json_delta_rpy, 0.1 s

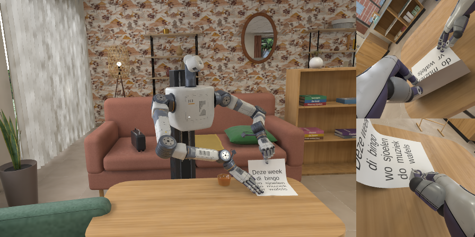R 477 107 -3, -11 22 -97, 87 49 1, 37, tips 52 88 75, 24 130 111, 5 149 106, -16 141 101, -39 123 85. L 444 287 110, 24 6 -97, -89 41 -19, 0, tips 14 -39 125, 16 -52 126, 6 -45 62, -10 -43 56, -22 -42 51. Base. Camera 1591 -770 676, -90 39 -19, 41 91 -3

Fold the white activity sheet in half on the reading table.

{"right": {"grip": 0.37}, "left": {"position": {"x": 9.2, "y": -4.0, "z": 2.7}, "rotation": {"roll": 1.5, "pitch": 3.3, "yaw": 0.1}}}
